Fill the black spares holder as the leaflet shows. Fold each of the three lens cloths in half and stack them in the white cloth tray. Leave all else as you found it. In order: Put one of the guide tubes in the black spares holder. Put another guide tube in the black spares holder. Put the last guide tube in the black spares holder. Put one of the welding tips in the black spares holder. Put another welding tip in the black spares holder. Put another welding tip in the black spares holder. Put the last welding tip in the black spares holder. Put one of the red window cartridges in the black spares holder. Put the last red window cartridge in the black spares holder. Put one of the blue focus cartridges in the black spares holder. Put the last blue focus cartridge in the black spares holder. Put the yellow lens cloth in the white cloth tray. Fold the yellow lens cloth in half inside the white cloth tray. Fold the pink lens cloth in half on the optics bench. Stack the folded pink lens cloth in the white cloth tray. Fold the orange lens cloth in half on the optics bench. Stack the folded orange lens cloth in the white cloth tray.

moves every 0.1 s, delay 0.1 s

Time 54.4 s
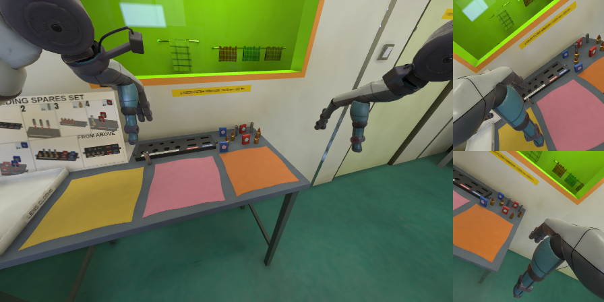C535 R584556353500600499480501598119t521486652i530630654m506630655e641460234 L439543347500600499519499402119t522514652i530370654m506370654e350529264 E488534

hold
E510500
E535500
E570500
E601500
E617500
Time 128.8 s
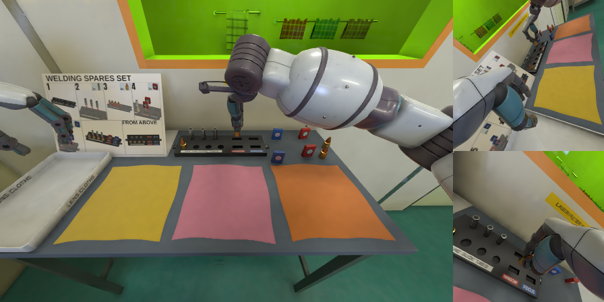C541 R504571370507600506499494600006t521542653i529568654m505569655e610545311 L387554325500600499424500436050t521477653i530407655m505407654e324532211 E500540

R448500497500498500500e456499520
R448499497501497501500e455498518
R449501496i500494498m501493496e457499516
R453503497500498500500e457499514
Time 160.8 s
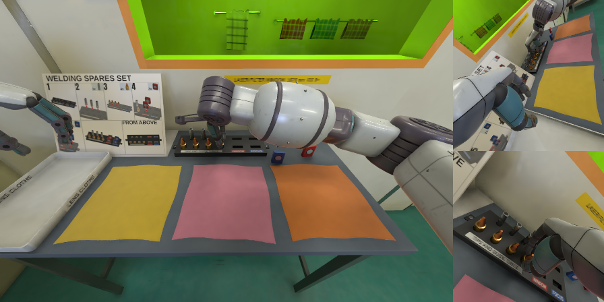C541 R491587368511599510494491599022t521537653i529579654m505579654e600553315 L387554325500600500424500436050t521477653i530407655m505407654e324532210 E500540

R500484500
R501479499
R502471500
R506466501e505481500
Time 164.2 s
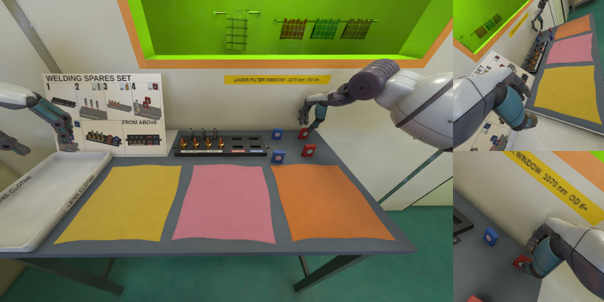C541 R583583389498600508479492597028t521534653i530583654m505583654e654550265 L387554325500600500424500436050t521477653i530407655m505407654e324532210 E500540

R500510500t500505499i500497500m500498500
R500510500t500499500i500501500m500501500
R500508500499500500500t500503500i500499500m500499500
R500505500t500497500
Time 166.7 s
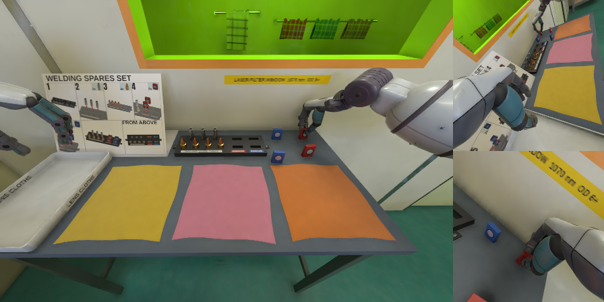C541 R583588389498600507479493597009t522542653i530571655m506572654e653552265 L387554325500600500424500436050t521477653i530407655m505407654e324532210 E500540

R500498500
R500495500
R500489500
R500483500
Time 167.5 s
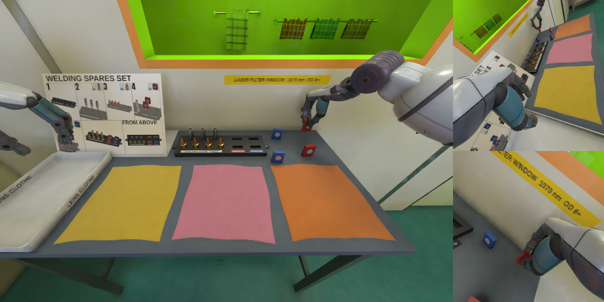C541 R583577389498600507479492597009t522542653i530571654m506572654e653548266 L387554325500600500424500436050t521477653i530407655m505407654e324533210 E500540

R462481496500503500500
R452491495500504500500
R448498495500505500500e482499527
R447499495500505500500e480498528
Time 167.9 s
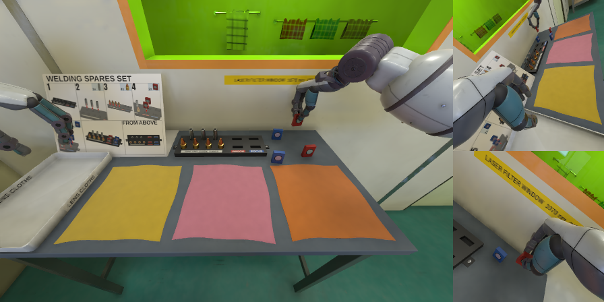C541 R568570388498600508484492598009t522542653i530571654m506572654e649547273 L387554325500600499424500436050t521477653i530407655m505407654e324532211 E500540

R448499495500505499500e478499529
R447499494500505500500e474501531
R447501494500504500500e472501531
R447500495500504500500e470500531
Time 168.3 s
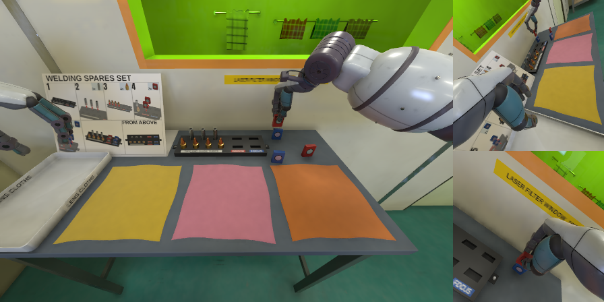C541 R547570386499600508491492599009t522542653i530571654m506571654e640546285 L387553325500600499424500436050t521477653i530407655m505407654e324532211 E500540

R447500495500504500500e467499532
R447500494500505500500e466500531
R448501494500505499500e463500531
R449500494500504500500e462499529
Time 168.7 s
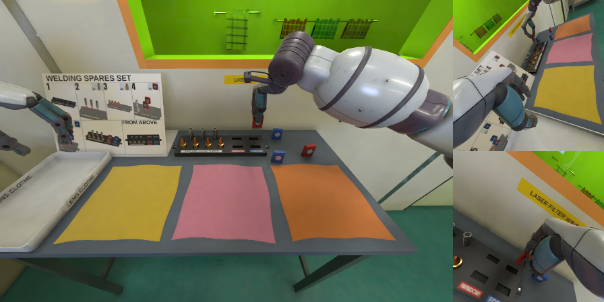C541 R525570384499600508497492600009t522542653i530571654m506572654e628547298 L387554325500600499424500436050t521477653i530407655m505407654e324533211 E500540

R456506495500503500500e468502523
R467515497e477506515
R480523498
R491524499
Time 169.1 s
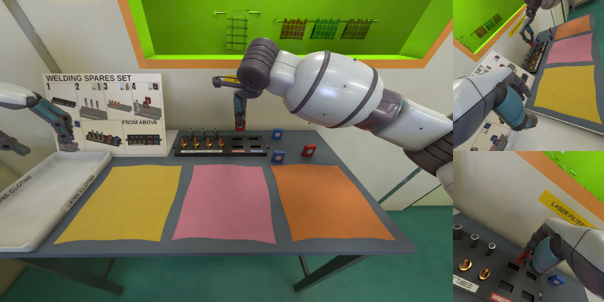C541 R510574382500600508501492600009t522542653i530571654m506572654e615548307 L387554325500600499424500436050t521477653i530407655m505407654e324532211 E500540

R498520500
R500515500
R500508500
R500503500
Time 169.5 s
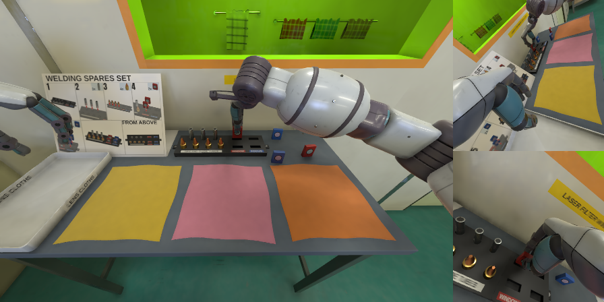C541 R508581382500600508501492600009t522542653i530571654m506572654e613552308 L387554325500600500424500436050t521477653i530407655m505407654e324532210 E500540

hold
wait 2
R500500499
R500501499
R500502500
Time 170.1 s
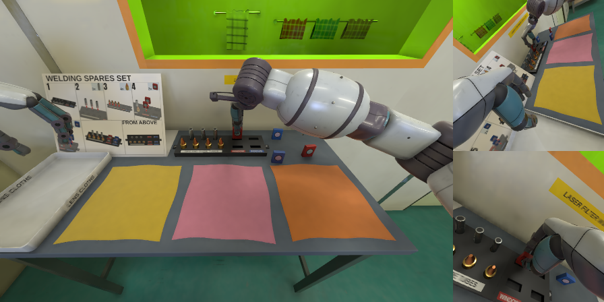C541 R508582382500600508501492600009t522542653i530571654m506571654e614553307 L387554325500600500424500436050t521477653i530407655m505407654e324532210 E500540

R500502500
R500502500
R500502500
R500503500
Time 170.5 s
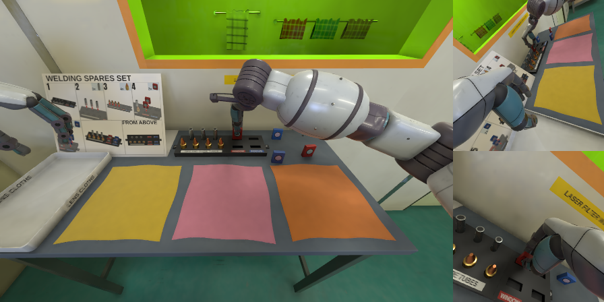C541 R508582382500600508501492600009t522542653i530571654m506572654e614553307 L387554325500600500424500436050t521477653i530407655m505407654e324532210 E500540

R500505500
R500506500
R500506500
R500505500
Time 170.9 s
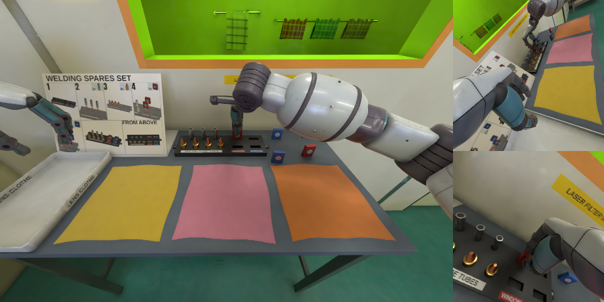C541 R508584382500600508501492600009t522542653i530571654m506571654e614554307 L387554325500600500424500436050t521477653i530407655m505407654e324532210 E500540

R500505500e502499499
R500505500
R500505500
hold
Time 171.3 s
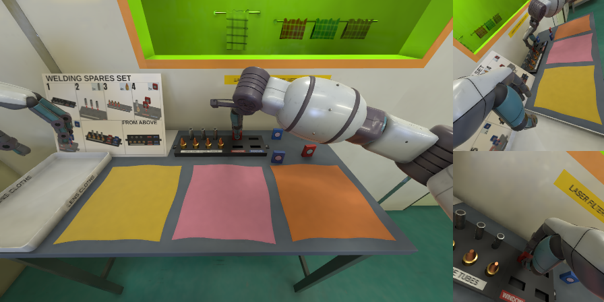C541 R508586382500600508501492600009t522542653i530571654m506571654e614554307 L387554325500600500424500436050t521477653i530407655m505407654e324532210 E500540

R500500500
hold
hold
hold
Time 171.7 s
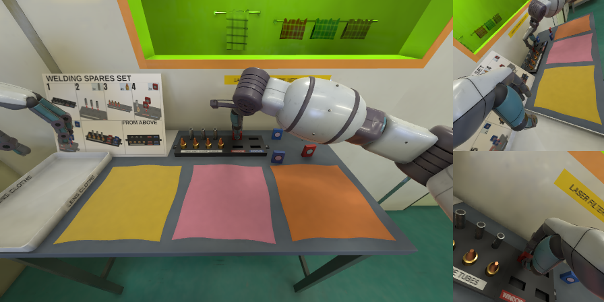C541 R508587382500600508501492600009t522542653i530571654m506572654e614555307 L387554325500600500424500436050t521477653i530407655m505407654e324532210 E500540

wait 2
Rt501509498i500494498m500497499
Rt500504499i500498499m500499499
Rt500499500i500501500m500501500
hold
Rt500499500i500501500m500501500
Rt500499500m500501500
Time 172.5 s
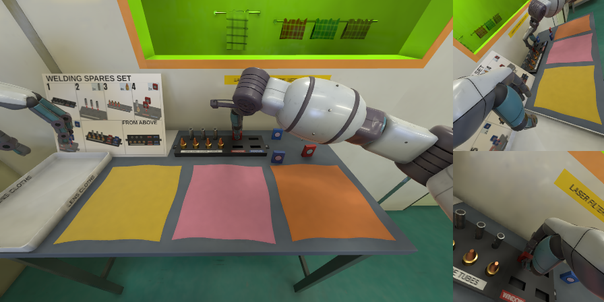C541 R508587382500600508501492600012t521540653i530573654m506573654e614555307 L387554325500600500424500436050t521477653i530407655m505407654e324532210 E500540

Rt500497500i500503500m500503500
Rt500496500i500504500m500504500
Rt500497500
Rt500499500i500504500m500503500
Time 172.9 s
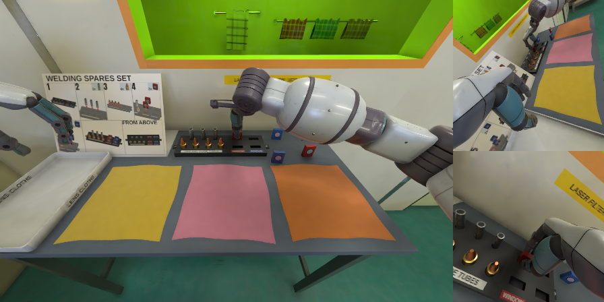C541 R508587382500600508501492600017t521538653i530575654m506576654e614555307 L387554325500600500424500436050t521477653i530407655m505407654e324532210 E500540

Rm500503500
hold
hold
hold
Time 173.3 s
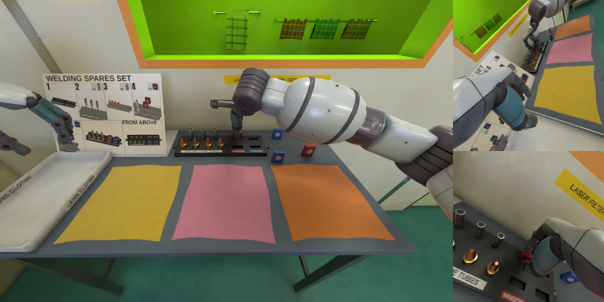C541 R508587382500600508501492600022t521536653i530579654m506580654e614555307 L387554325500600500424500436050t521477653i530407655m505407654e324532210 E500540

R500496500t500497500i500503500m500503500
R500491500
R500484500m500502500
R501478499
R505472498
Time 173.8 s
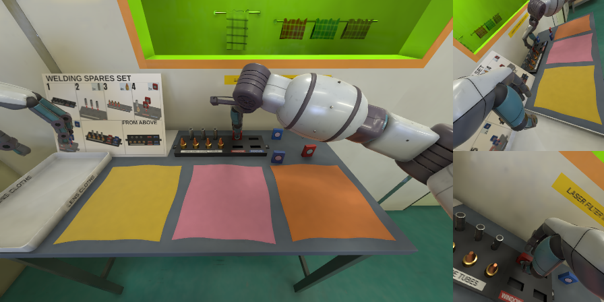C541 R508583382500600508501492600028t521534653i530582654m506582654e614553307 L387554325500600500424500436050t521477653i530407655m505407654e324532210 E500540

R512470496e508483497
R527477492e522486487
R541487487500499500500e535493476
R552495484e543499467
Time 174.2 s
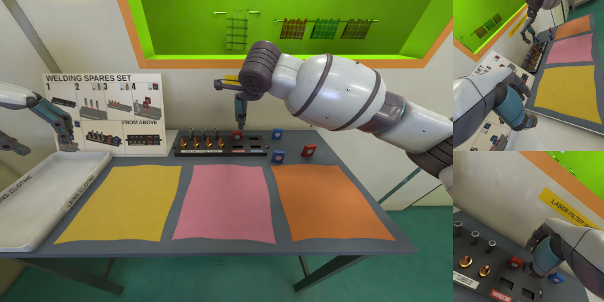C541 R513573380500600508501492600028t521534653i530582654m506582654e618548305 L387554325501600500424500436050t521477653i530407655m505407654e324532210 E500540

R555499483499499500500e544500463
R555500483499499500500e544499459
R554501482e542498457
R554500483500499500500e541497454
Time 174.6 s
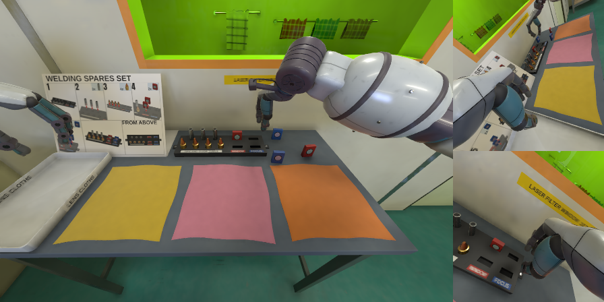C541 R534572373500600508499492600028t521534653i530582654m506582654e635548291 L387554325501600500424500436050t521477653i530407655m505407654e324532210 E500540

R555500483e537497453
R555499483500499500500e535496451
R554501482499498500500e533495449
R552504483e529495449
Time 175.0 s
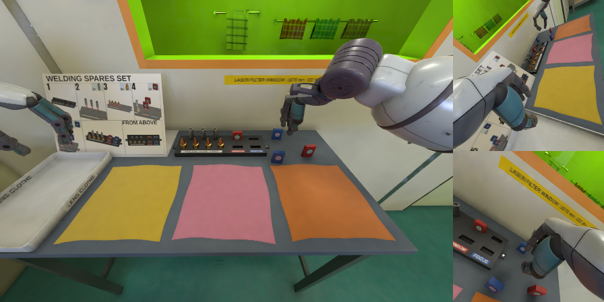C541 R556571366500600508498492600028t521534653i530582654m506582654e650546271 L387554325501600500424500436050t521477653i530407655m505407654e324532210 E500540

R547509486e524495453
R532521490
R517531495
R505531499
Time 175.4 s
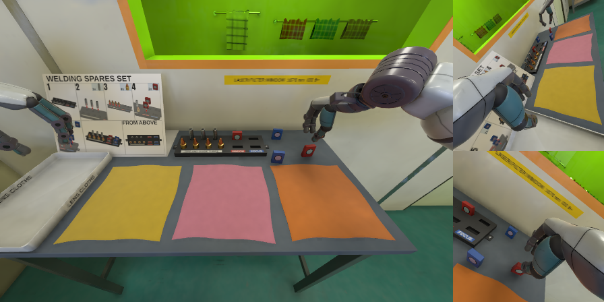C541 R574575360499600508496492600028t521534653i530582654m506582654e660545253 L387554325501600500424500436050t521477653i530407655m505407654e323533211 E500540

R502527500
R500519500
R500513500
hold
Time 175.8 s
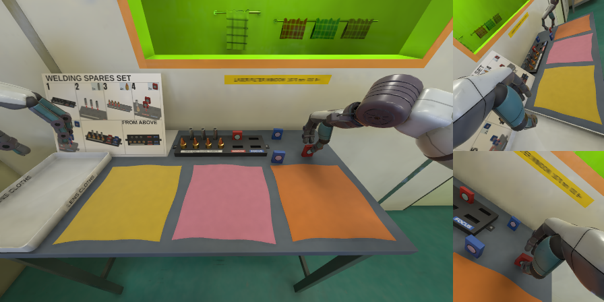C541 R576586360500600507496493600028t521534653i530582654m506582654e661548250 L387554325500600500424500436050t521477653i530407655m505407654e324532210 E500540

hold
R500500500
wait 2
Rt500503500i500497500m500497500
Rt500504500i500496500m500495500
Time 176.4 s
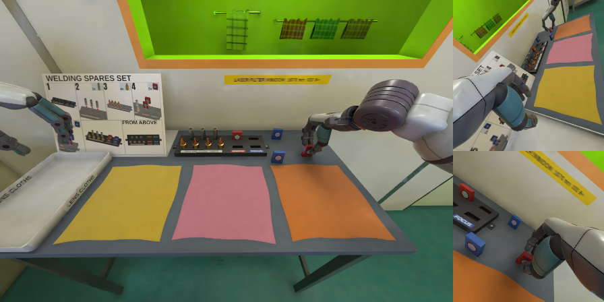C541 R576588360499600508496492600027t521534653i530582654m506582654e661548250 L387554325500600500424500436050t521477653i530407655m505407654e324532210 E500540

Rt500504500i500495500
Rt500503500i500495500m500495500
Rt500503500i500495500m500495500
Rt500503500i500495500m500495500
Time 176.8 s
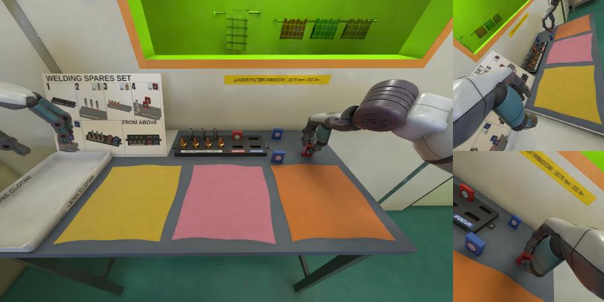C541 R576588360499600508496492600017t521538653i530576655m506576654e661548250 L387554325500600500424500436050t521477653i530407655m505407654e324532210 E500540

Rt500503500i500495500m500495500
Rt500503500i500495500m500498500
Rt500498500i500495500m500501500
Rt500503499i500498499m500499499
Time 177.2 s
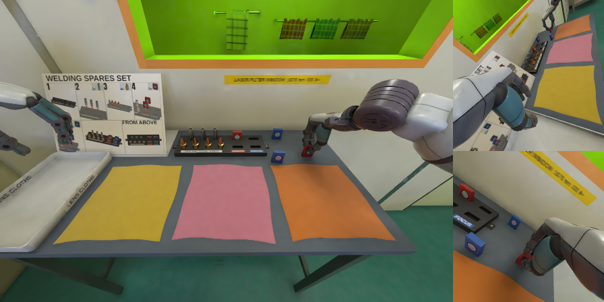C541 R576588360499600508496492600011t521540653i530571655m506572655e661548250 L387554325500600500424500436050t521477653i530407655m505407654e324532210 E500540

Rt501508498i500496498m500497499
Rt501514496i500494497m500495498
hold
Ri500493497m500495498
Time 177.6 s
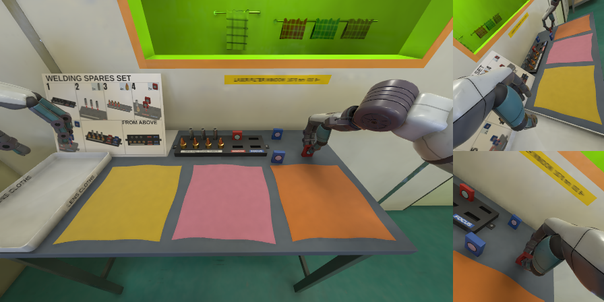C541 R576588360499600508496492600009t522541653i530571654m506572654e661548250 L387554325500600500424500436050t521477653i530407655m505407654e324532210 E500540

hold
hold
R500496500i499492498
R500491500
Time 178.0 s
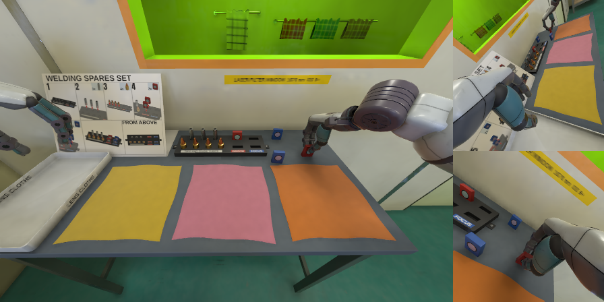C541 R576588360499600508496492600009t522541652i530571654m505571654e661548250 L387554325500600500424500436050t521477653i530407655m505407654e324532210 E500540

R500484500
R499479500
R499472500e498490506
R496468500
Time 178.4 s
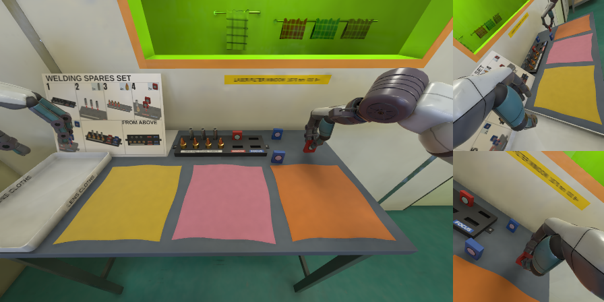C541 R575581360499600508496492600009t522541653i529570655m505571654e661547250 L387554325500600500424500436050t521477653i530407655m505407654e324532210 E500540

R483469502
R467476504
R454487506500501500500
R448496507e473502547
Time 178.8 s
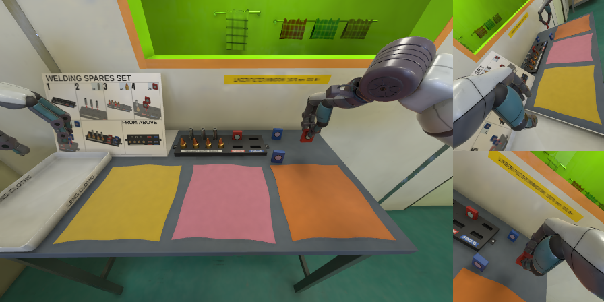C541 R567570361499600508497492600009t522541653i529570655m505571654e658544258 L387553325500600500424500436050t521477653i530407655m505407654e324532211 E500540

R446500507500501499500e470502548
R446499506500501499500e467502548
R445500506500501500500e466504546
R445500507500501500500e463502545
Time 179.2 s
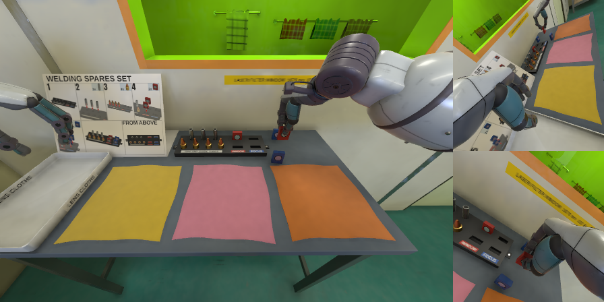C541 R546570364500600508498492600009t522541653i529570655m505571654e647546277 L387554325500600499424500436050t521477653i530407655m505407654e324532211 E500540

R445500507500501500500e461501543
R446500506500501500500e459501541
R448500506500501500500e460501537
R451502506e460501533
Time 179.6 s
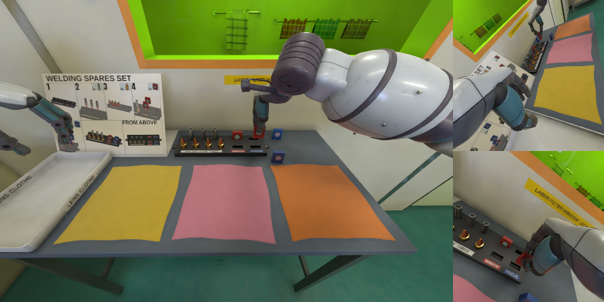C541 R524570366500600507500493600009t522541653i529570655m505571654e631546294 L387554325500600499424500436050t521477653i530407655m505407654e324532211 E500540

R460509505501501500500e466504525
R471519503e476509516
R484524501e490512506
R494522501
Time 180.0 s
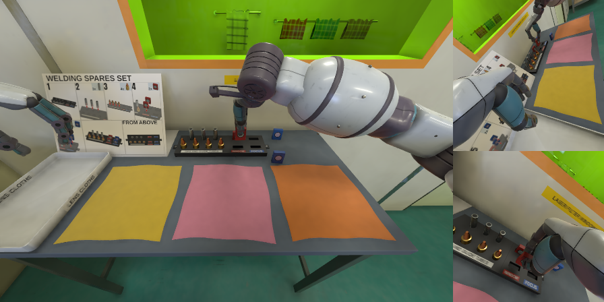C541 R509575368501600508501492600009t522541653i529570655m505571654e618548305 L387554325500600499424500436050t521477653i530407655m505407654e324532211 E500540

R499517500
R500513500
R500506500
hold
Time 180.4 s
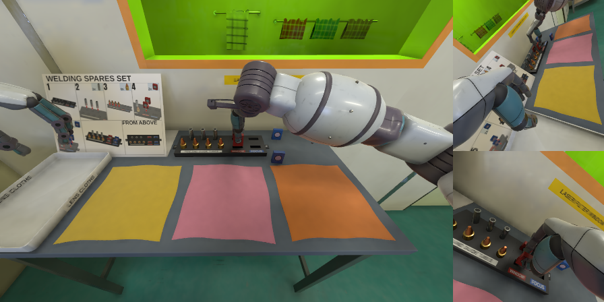C541 R508581369500600508501492600009t522541653i529570655m505571654e617552305 L387554325500600500424500436050t521477653i530407655m505407654e324532210 E500540

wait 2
R500501500
R500502500
R500503500
R500503500
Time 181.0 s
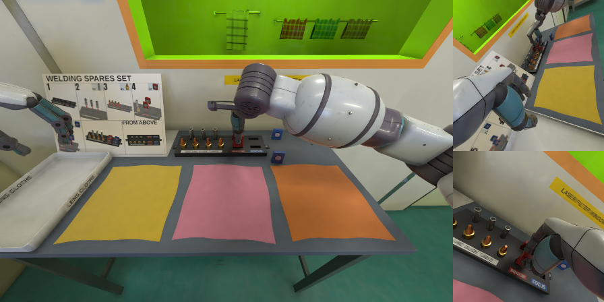C541 R508582368500600508501492600009t522541653i529570655m505571654e617553305 L387554325500600500424500436050t521477653i530407655m505407654e324532210 E500540

hold
R500502500
R500503500
R500505500t499511497i500492497
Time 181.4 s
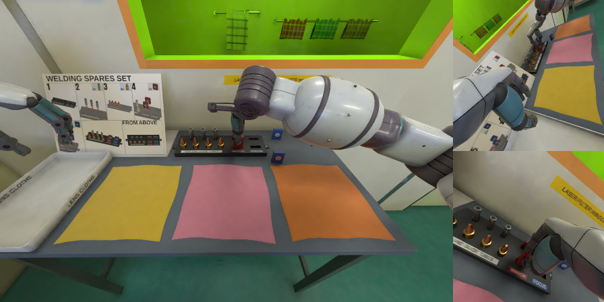C541 R508583368500600508501492600009t522541653i529570655m505571654e617554305 L387554325500600500424500436050t521477653i530407655m505407654e324532210 E500540

R500505500
R500505500
R500505500
R500506500
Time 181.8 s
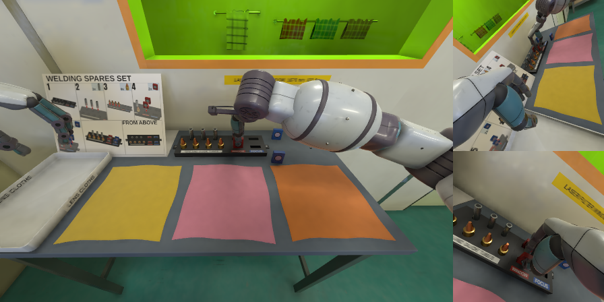C541 R508585368500600508501492600009t521541653i530570654m505571654e617555304 L387554325500600500424500436050t521477653i530407655m505407654e324532210 E500540

R500506500
R500505500
R500500500
hold
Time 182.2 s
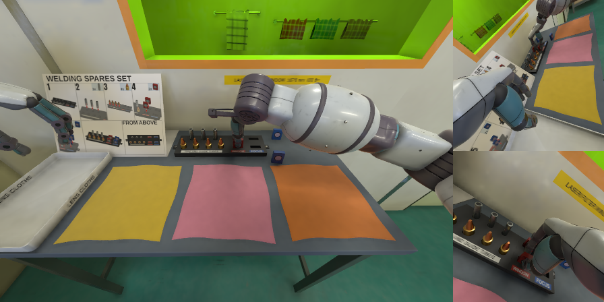C541 R508587369500600508501492600009t521541653i530570654m505571654e617556304 L387554325500600500424500436050t521477653i530407655m505407654e324532211 E500540

hold
hold
hold
hold
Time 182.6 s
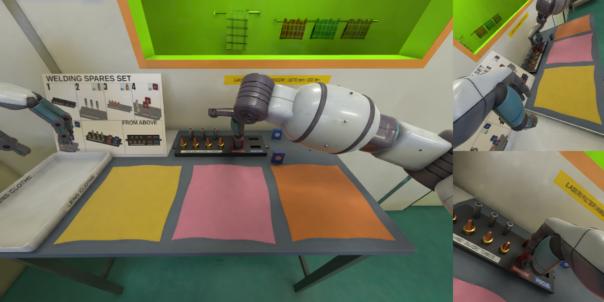C541 R508587369500600508501492600009t521541653i530570654m505571654e617556304 L387554325500600500424500436050t521477653i530407655m505407654e324532210 E500540

Rt501511498i500494498m501496499
Rt500505499i500497499m500498499
Rt500499500i500501500m499500500
Rm500501500
hold
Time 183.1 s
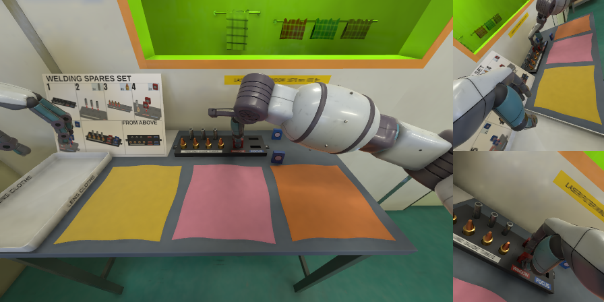C541 R508586369500600508501492600011t521540653i530571655m505572654e617556304 L387554325500600500424500436050t521477653i530407655m505407654e324532211 E500540

Rt500499500i500501500m500501500
Rt500498500i500502500m500502500
Rt500495500i500506500m500506500
Ri500507500m500506500
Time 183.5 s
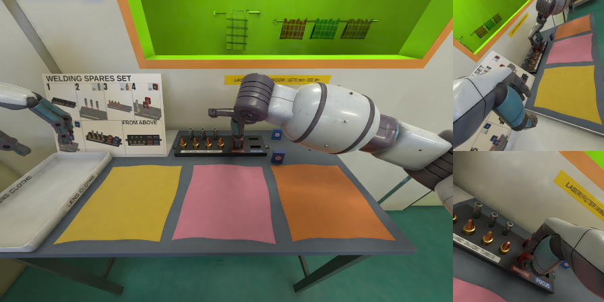C541 R508587369500600508501492600014t521538653i530572655m505573655e617556304 L387554325500600500424500436050t521477653i530407655m505407654e324532210 E500540

Rt501498500
Rt501501500m500502500
Ri500501500
hold
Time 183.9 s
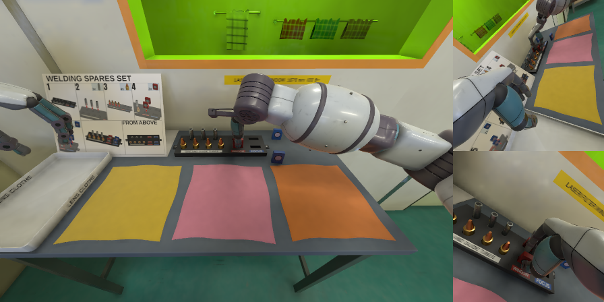C541 R508587369500600508501492600024t521535653i530579655m505579655e617556304 L387554325500600500424500436050t521477653i530407655m505407654e324532210 E500540

hold
R500496500t500498500i500503500m500503500
R500491500
R500484499
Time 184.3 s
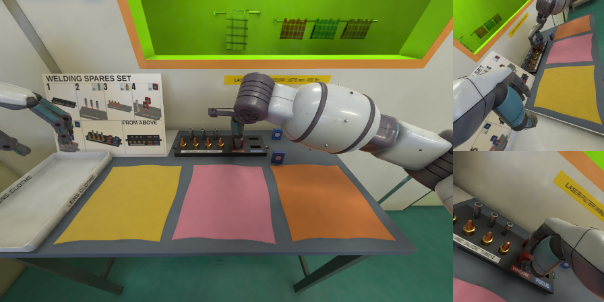C541 R508586369500600508501492600025t521535653i530581654m505581655e617556304 L387554325500600500424500436050t521477653i530407655m505407654e324532210 E500540

R501478500
R505471502
R512470506500501500500e505482499
R527477512500503500500e514485492
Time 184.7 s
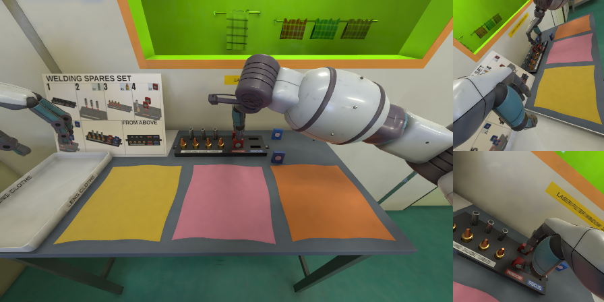C541 R509576369500600508501492600028t521534653i530582655m505582655e617552305 L387554325500600500424500436050t521477653i530407655m505407654e324532210 E500540

R541488518500504500500e523492484
R550497522499504500500e528498479
R553499524500504500500e527499478
R553500525500504500500e526499478
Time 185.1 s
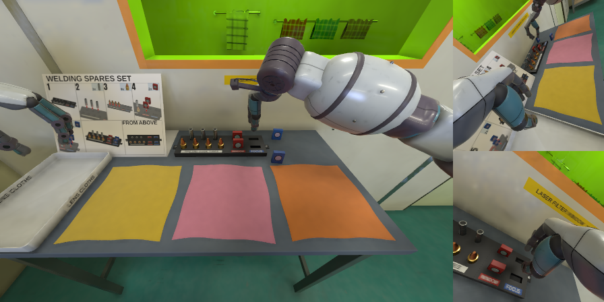C541 R526572376501600507506493600028t521534653i530582655m505582655e625548300 L387554325501600500424500436050t521477653i530407655m505407654e324532210 E500540

R552501524500505500500e523499479
R550504523500505500500e521501480
R546509521501504500500e517504482
R532520515501503500500e513508486
